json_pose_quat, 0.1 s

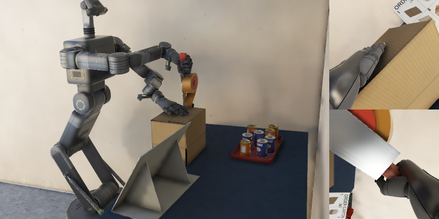R 614 -101 1182, 36 -83 -42, 92 40 -2, 0, tips 38 65 102, 21 41 66, 6 40 65, -10 36 62, -23 34 59. L 538 -114 928, 35 -13 -93, -86 34 -37, 31, tips 56 -103 76, 26 -143 98, 4 -154 101, -18 -145 97, -40 -122 85. Base. Camera 1307 -1850 1592, -40 87 -30, 91 41 -4
{"right": {"position": [0.614, -0.101, 1.182], "rotation": [0.445, 0.458, 0.709, -0.299], "gripper": 0.000, "thumb": [0.038, 0.065, 0.102], "index": [0.021, 0.041, 0.066], "middle": [0.006, 0.040, 0.065], "ring": [-0.010, 0.036, 0.062], "little": [-0.023, 0.034, 0.059]}, "left": {"position": [0.538, -0.114, 0.928], "rotation": [0.109, -0.552, 0.812, -0.157], "gripper": 0.031, "thumb": [0.056, -0.103, 0.076], "index": [0.026, -0.143, 0.098], "middle": [0.004, -0.154, 0.101], "ring": [-0.018, -0.145, 0.097], "little": [-0.040, -0.122, 0.085]}, "base": [0.000, 0.000, 0.000]}

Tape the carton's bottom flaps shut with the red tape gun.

{"right": {"position": [0.615, -0.123, 1.175], "rotation": [0.440, 0.459, 0.715, -0.290], "thumb": [0.034, 0.073, 0.097], "index": [0.021, 0.045, 0.054], "middle": [0.006, 0.046, 0.056], "ring": [-0.010, 0.042, 0.050], "little": [-0.022, 0.039, 0.044]}, "left": {"position": [0.538, -0.111, 0.921], "rotation": [0.101, -0.558, 0.811, -0.143], "gripper": 0.015, "thumb": [0.055, -0.104, 0.075], "index": [0.024, -0.140, 0.101], "middle": [0.005, -0.151, 0.104], "ring": [-0.019, -0.143, 0.099]}}
